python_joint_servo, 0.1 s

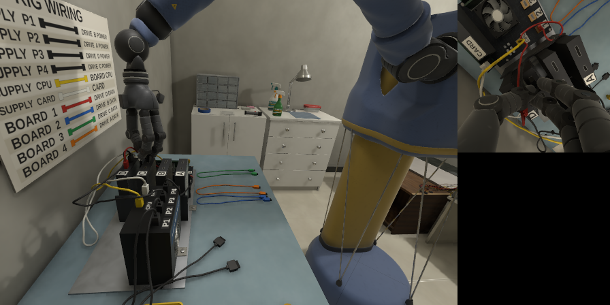R joints 153 52 99 78 41 42 70, 251 -1084 986, 15 7 -99, 57 81 14, 0, tips 0 -6 176, 15 14 178, -15 4 178. Torso joints 684. Base. Camera 787 -902 1231, -91 9 -41, 7 100 7
arm.servo_j([2.670, 0.916, 1.722, 1.363, 0.719, 0.733, 1.225])
arm.gripper.move(0.000)
arm.move_thumb(0.000, -0.006, 0.176)
arm.move_index(0.015, 0.014, 0.178)
arm.move_middle(-0.015, 0.004, 0.178)
torso.move(0.684)
base.move(0.000, 0.000, 0.000)

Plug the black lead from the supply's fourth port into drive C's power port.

arm.servo_j([2.668, 0.920, 1.724, 1.359, 0.718, 0.733, 1.224])
arm.move_thumb(0.000, 0.008, 0.169)
arm.move_index(0.015, 0.002, 0.173)
arm.move_middle(-0.015, -0.008, 0.172)
